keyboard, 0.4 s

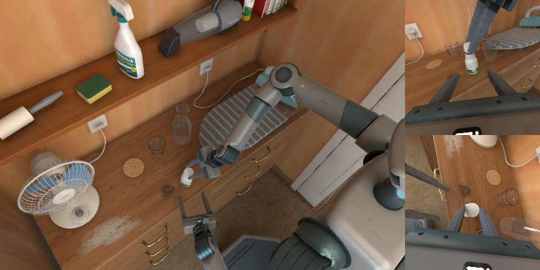R 41 1152 560, -51 85 10, -30 -29 91, 42. L 54 1212 466, -20 37 90, 98 1 22, 90. Camera 2121, 7 83 55, 100 -8 0

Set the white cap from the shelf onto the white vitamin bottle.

R> a1 f9 w1 x10
